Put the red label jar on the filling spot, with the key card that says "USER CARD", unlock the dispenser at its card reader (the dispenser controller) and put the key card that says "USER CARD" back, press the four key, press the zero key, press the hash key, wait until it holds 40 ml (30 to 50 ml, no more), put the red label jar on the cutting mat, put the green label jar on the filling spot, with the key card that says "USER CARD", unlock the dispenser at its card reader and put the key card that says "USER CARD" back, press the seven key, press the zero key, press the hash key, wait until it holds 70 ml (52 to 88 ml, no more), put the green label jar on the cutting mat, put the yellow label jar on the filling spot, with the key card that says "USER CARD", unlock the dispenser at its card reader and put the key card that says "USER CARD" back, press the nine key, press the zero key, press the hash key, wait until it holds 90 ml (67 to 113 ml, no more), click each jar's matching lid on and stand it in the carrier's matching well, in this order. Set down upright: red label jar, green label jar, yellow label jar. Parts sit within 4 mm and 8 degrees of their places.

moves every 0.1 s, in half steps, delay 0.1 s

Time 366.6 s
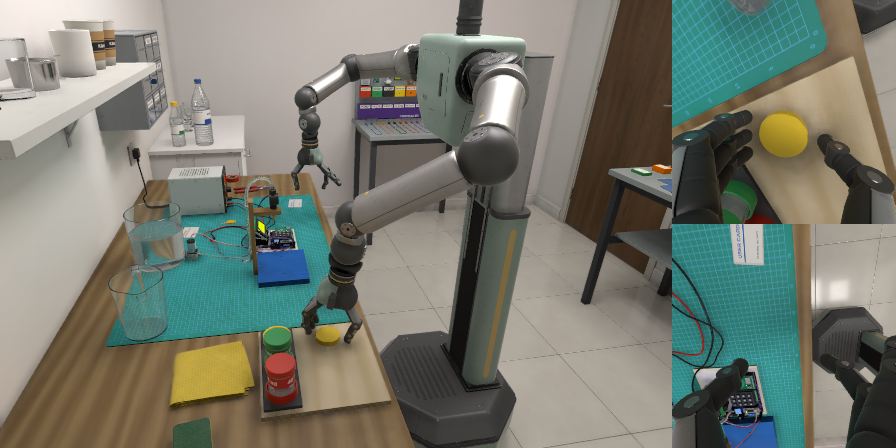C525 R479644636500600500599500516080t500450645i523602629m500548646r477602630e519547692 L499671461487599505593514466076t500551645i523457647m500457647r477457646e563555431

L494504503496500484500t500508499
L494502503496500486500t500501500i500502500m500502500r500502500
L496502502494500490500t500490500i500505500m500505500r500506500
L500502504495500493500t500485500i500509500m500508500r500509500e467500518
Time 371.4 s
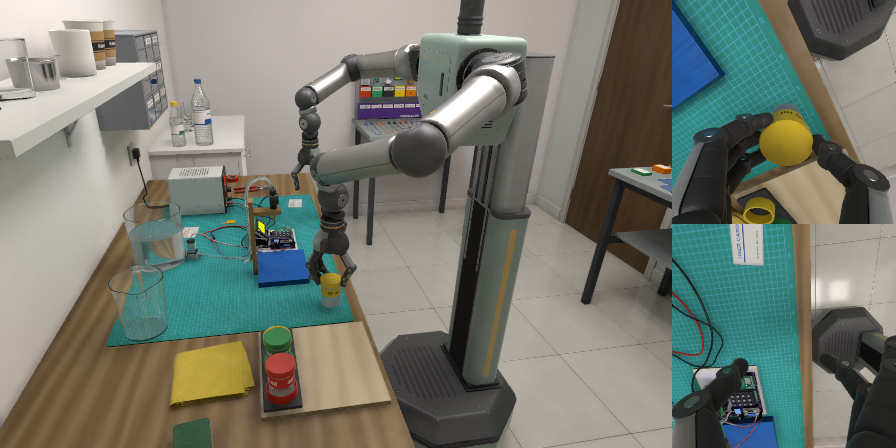C525 R479644636500600500599500516080t500450645i523602629m500548646r477602630e518547692 L499660501499600500590501457050t500537644i523480644m500469646r477475645e538557447

L504478498e498484496
L503470499e498482496
L503472502t500460485i500517494m500528492r500521493e497482498
L504484500e497492501
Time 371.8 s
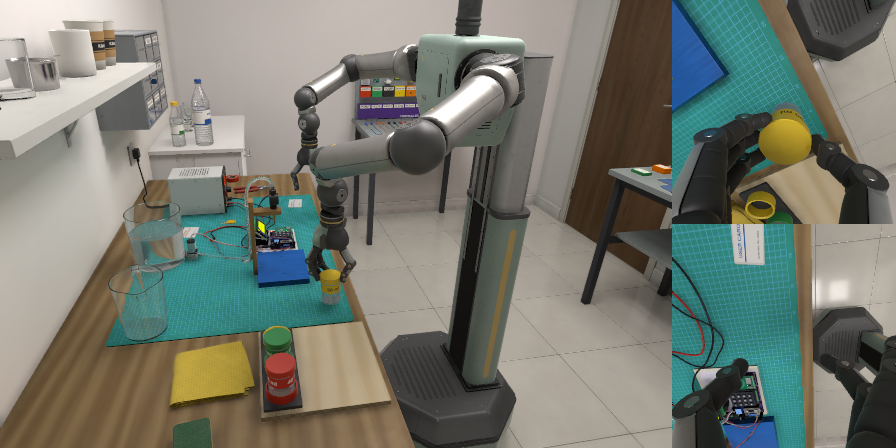C525 R479644636500600500599500516080t500450645i523602629m500548646r477602630e519547693 L499655501499600500590501457051t500536644i523478645m500468647r477474646e538554446

L503492499
hold
hold
L499488497
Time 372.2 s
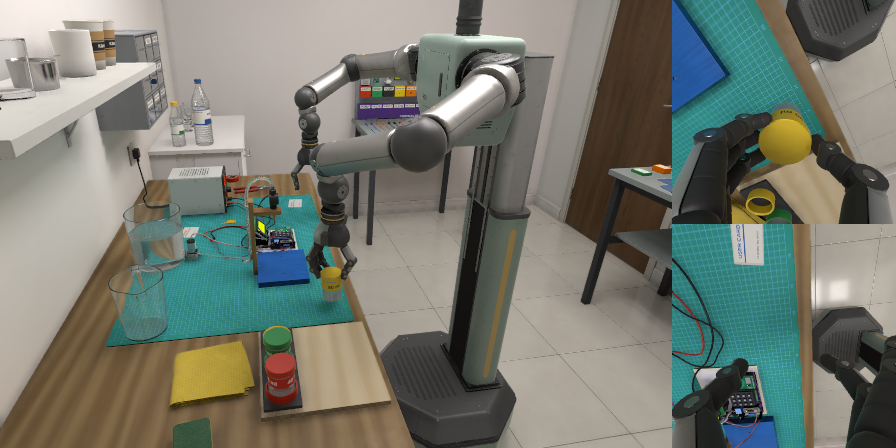C525 R479644636500600500599500516080t500450645i523602629m500548646r477602630e519547693 L499655501499600500590501457051t500536644i523478645m500468647r477474646e538554446

L496478491500498500500
L483476474500494500500
L470480455500492500500
L455480435501490503500
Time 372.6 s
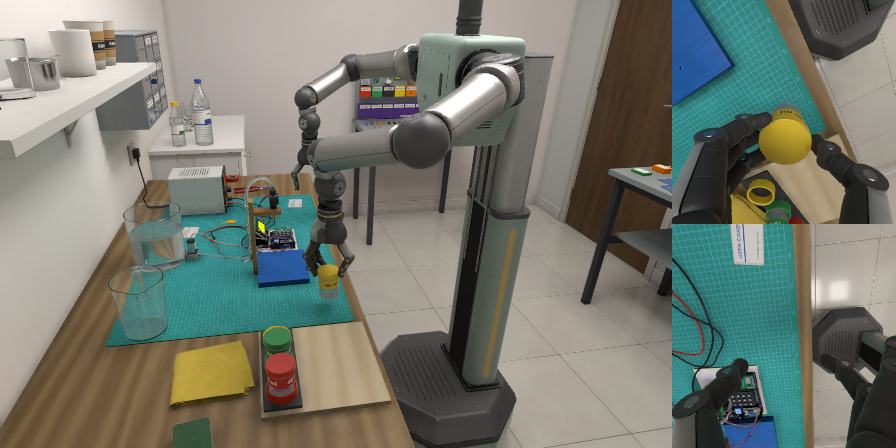C525 R479644636500600500599500516080t500450645i523602629m500548646r477602630e519547692 L497651497499600500592501460051t500536644i523478645m500468647r477474646e539552445

L445480420501486503500
L440484412501486503500
L440486412499486502500
L439492414499484502500e490488506
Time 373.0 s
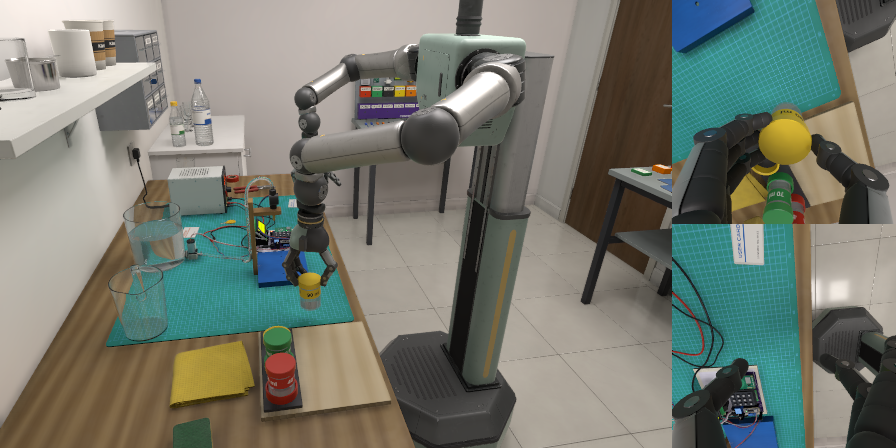C525 R479644636500600500599500516080t500450645i523602629m500548646r477602630e519547692 L483648477498600500595502470051t500536644i523478645m500468647r477474646e542549441

L440496417498484503500e485488510
L445498424500488504500
L453500434499490502500
L468500451499492502500
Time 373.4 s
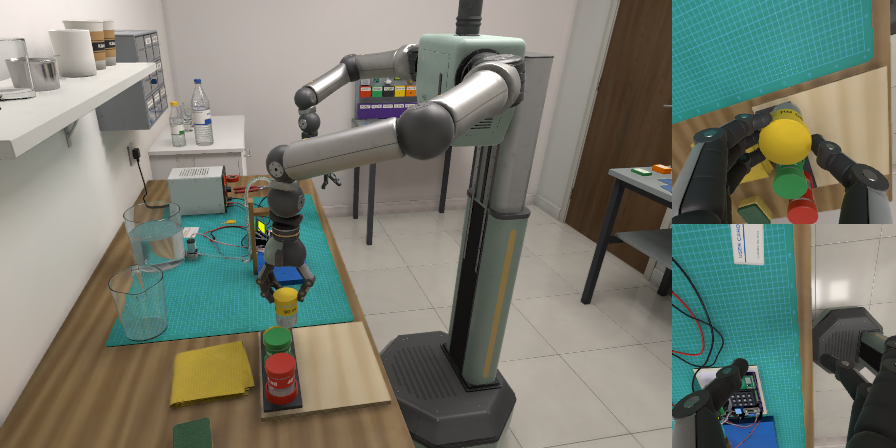C525 R479644636500600500599500516080t500450645i523602629m500548646r477602630e519547693 L471648460497600500598503480051t500536644i523478645m500468647r477474646e539547444

L481498473499494502500
L494496487
hold
hold
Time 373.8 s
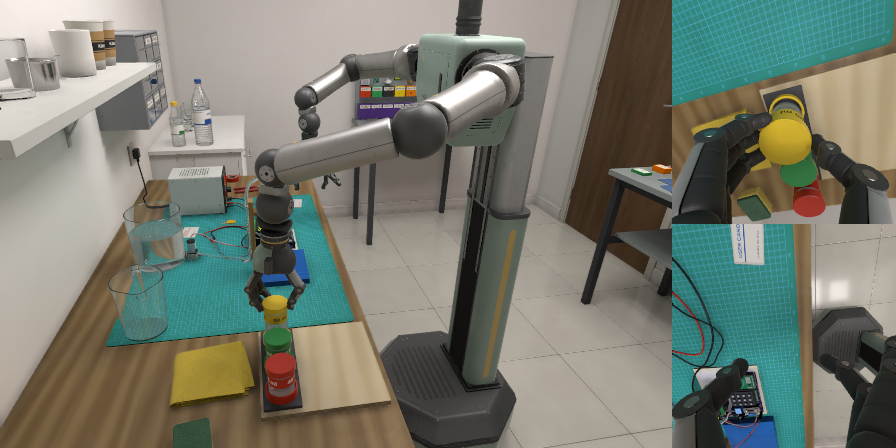C525 R479644636500600500599500516080t500450645i523602629m500548646r477602630e519547693 L468647456496600499598504482051t500536644i523478645m500468647r477474646e538547445

hold
hold
hold
L502506501502500501500
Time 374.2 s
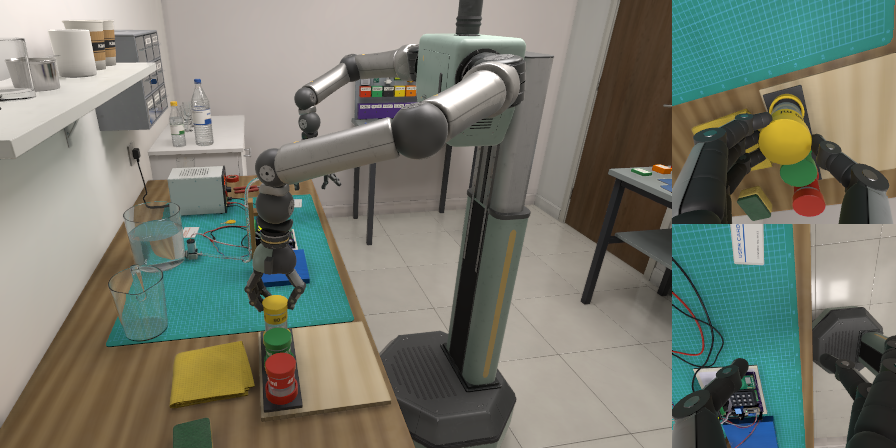C525 R479644636500600500599500516080t500450645i523602629m500548646r477602630e519547693 L468647456496600499598504482051t500536644i523478645m500468647r477474646e538547445

L503512499503500499500
L503516499
L502520501503500499500
L503522499
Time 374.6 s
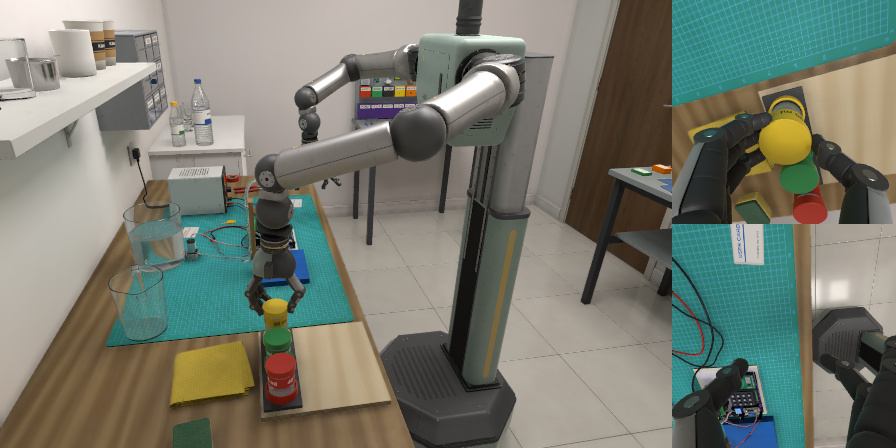C525 R479644636500600500599500516080t500450645i523602629m500548646r477602630e519547693 L468651456496600501598504482051t500536644i523478645m500468647r477474646e537549445

L503520499
L503516499
L502514501t500469491i500514496m500522495r500516495
L502508501t500489498i500505499m500508499r500506499
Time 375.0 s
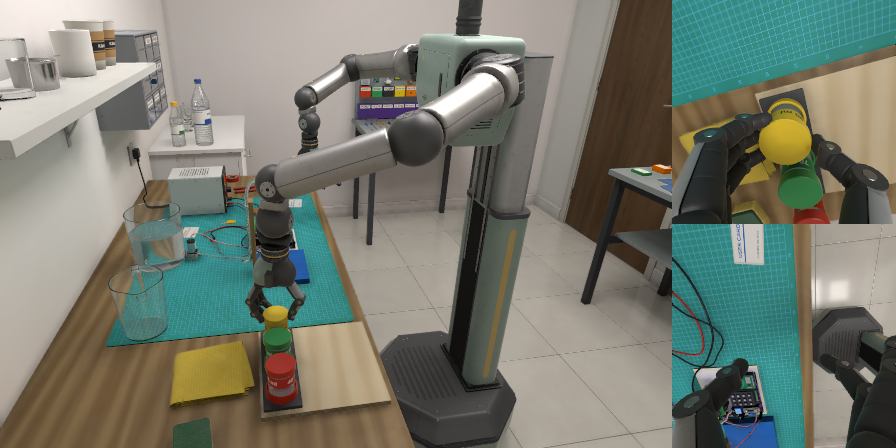C525 R479644636500600500599500516080t500450645i523602629m500548646r477602630e519547693 L468655456497600502598504482051t500536644i523478645m500468647r477474646e537551446

Lt500501500i500499500m500499500r500499500
L503504499
Li500499500m500499500r500499500
Lt500499500i500499500m500499500r500499500
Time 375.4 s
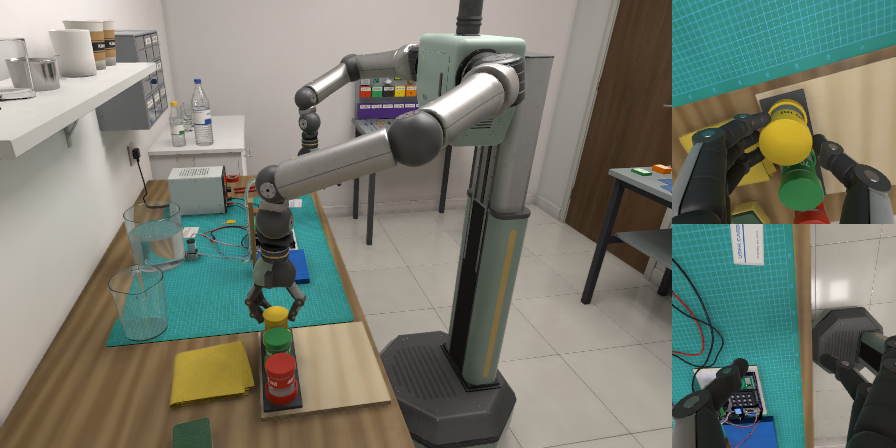C525 R479644636500600500599500516080t500450645i523602629m500548646r477602630e519547692 L468656456496600501598504482055t500539644i523477645m500466647r477473646e536552447

Lt500502500i500497500m500497500r500497500
Lt500505500i500491500m500494499r500492500
Lt500506501i500485501m500496500r500488501
Lt500504501r500491501
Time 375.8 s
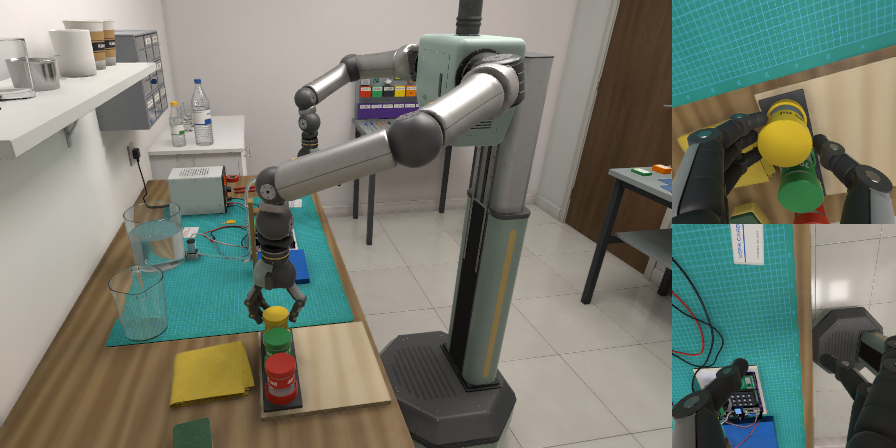C525 R479644636500600500599500516080t500450645i523602629m500548646r477602630e519547693 L468656456496600501598504482063t500542644i523469646m500461647r477466646e537552447

Lt500501501i500493501r500496500
Lt500498501m500501500
hold
Lt500497500
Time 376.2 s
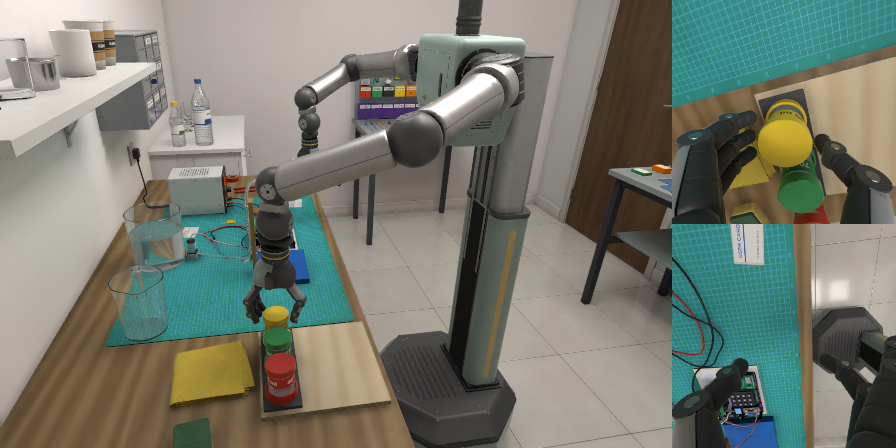C525 R479644636500600500599500516080t500450645i523602629m500548646r477602630e519547693 L468656456496600501598504482064t500543645i523462647m500461647r477462646e537552447

hold
L502496501t500501500i500497500m500497500r500497500
L502488501t500503500i500495500m500496500r500495500
L503476499
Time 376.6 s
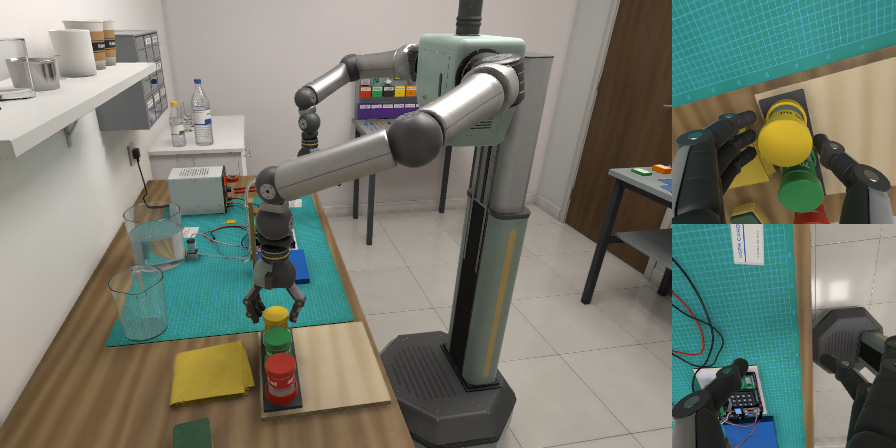C525 R479644636500600500599500516080t500450645i523602629m500548646r477602630e519547693 L468655456496600501598504482064t500542645i523460647m500460647r477460646e537552446

L504456500t500503500
L512440503i500499500
L532440509
L556450519e538474466
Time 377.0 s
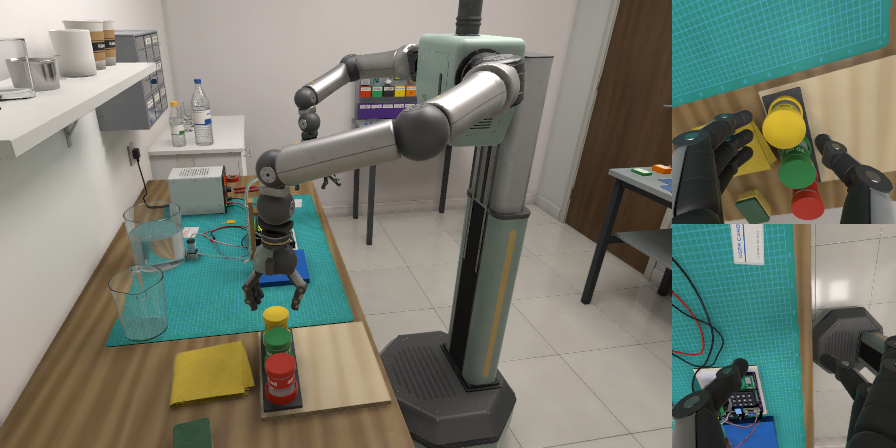C525 R479644636500600500599500516080t500450645i523602629m500548646r477602630e519547693 L469646457496600501598504482069t500544645i523457647m500458647r477457646e539548444

L576458525e547476463
L585460528
L582466526
L568470523500500500500e539480476
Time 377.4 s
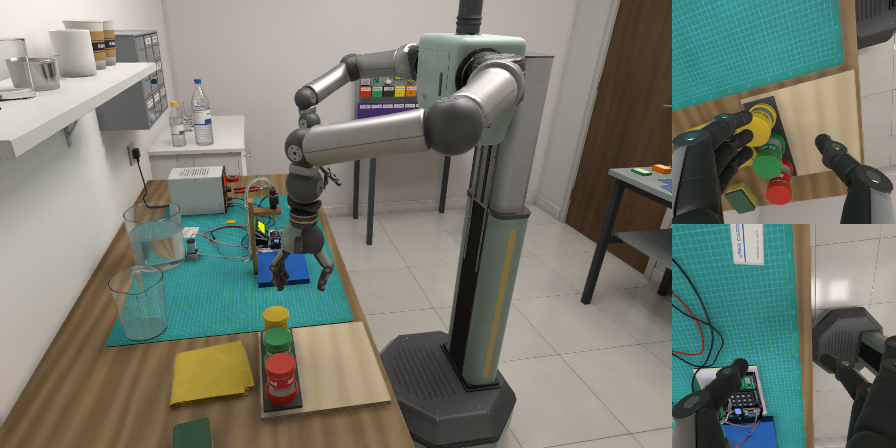C525 R479644636500600500599500516080t500450645i523602629m500548646r477602630e519547692 L485637463496600501598504482069t500544645i523457647m500458647r477457646e550543435

L547480518e521480487
L530486513e507486495
L516494505
hold
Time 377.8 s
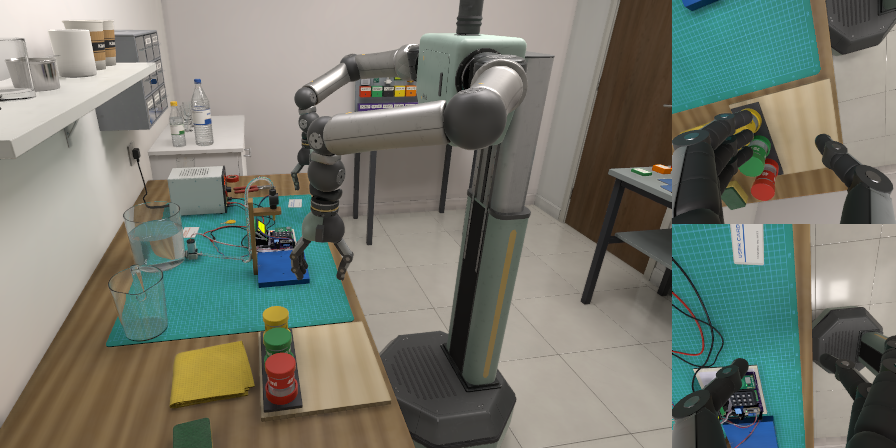C525 R479644636500600500599500516080t500450645i523602629m500548646r477602630e519547692 L494633466496600501598504483069t500545645i523457647m500458647r477457646e557539431

L503500499
hold
hold
hold
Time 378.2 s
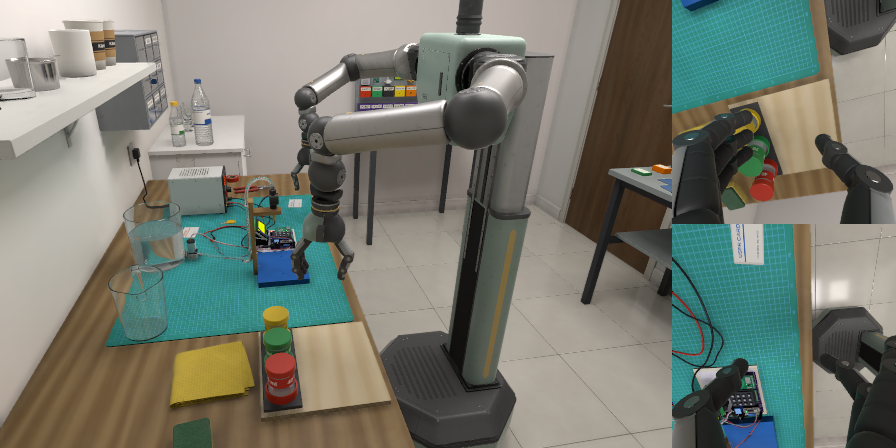C525 R479644636500600500599500516080t500450645i523602629m500548646r477602630e519547692 L494633466496600501598504483069t500545645i523457647m500458647r477457646e557539431

hold
L501498503
hold
hold
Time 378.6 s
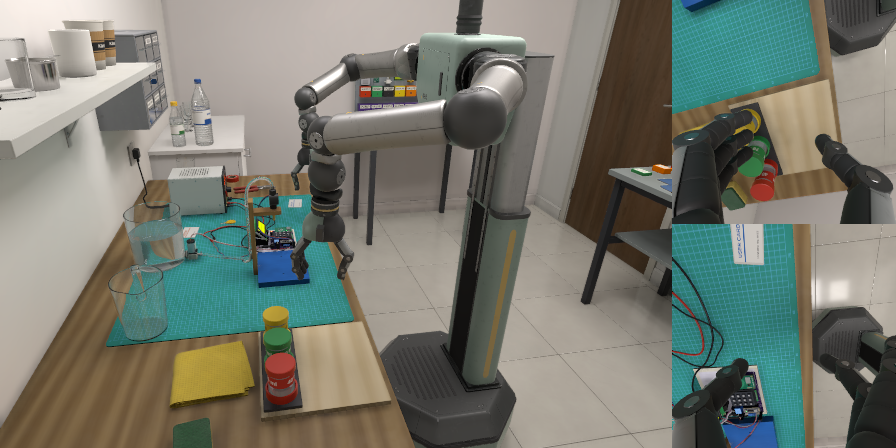C525 R479644636500600500599500516080t500450645i523602629m500548646r477602630e519547692 L494633466496600501598504482069t500545645i523457647m500458647r477457646e557539431

hold
hold
hold
hold
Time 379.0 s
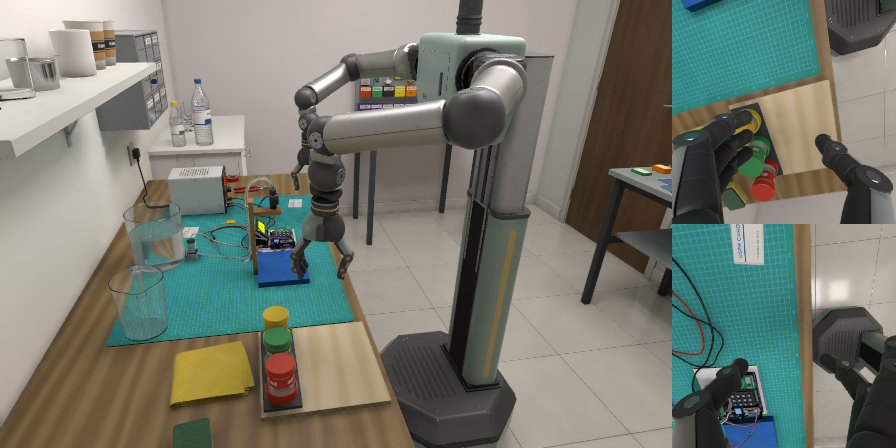C525 R479644636500600500599500516080t500450645i523602629m500548646r477602630e519547692 L494633466496600501598504482069t500545645i523457647m500458647r477457646e557539431

hold
hold
hold
hold
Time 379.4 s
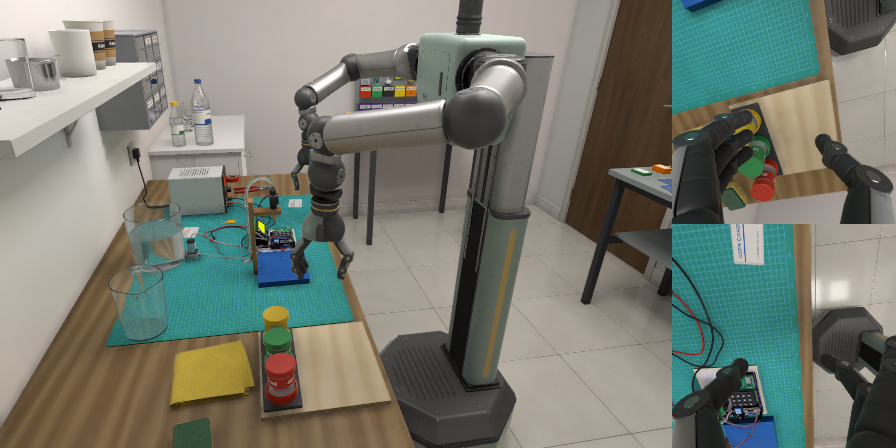C525 R479644636500600500599500516080t500450645i523602629m500548646r477602630e519547692 L494633466496600501598504482069t500545645i523457647m500458647r477457646e557539431

hold
hold
hold
hold
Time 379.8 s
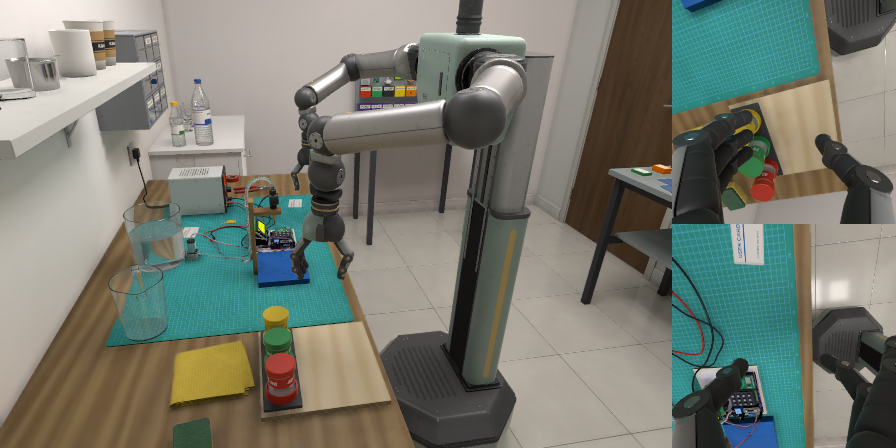C525 R479644636500600500599500516080t500450645i523602629m500548646r477602630e519547692 L494633466496600501598504482069t500545645i523457647m500458647r477457646e557539431

hold
hold
hold
hold
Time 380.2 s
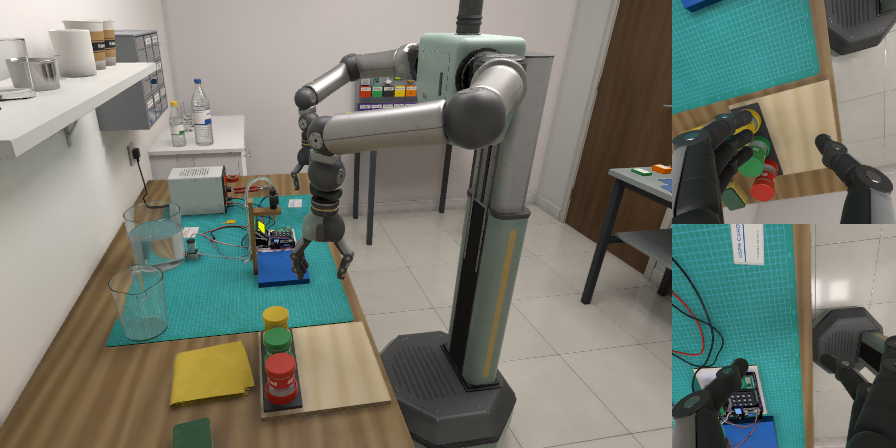C525 R479644636500600500599500516080t500450645i523602629m500548646r477602630e519547692 L494633466496600501598504482069t500545645i523457647m500458647r477457646e557539431

done
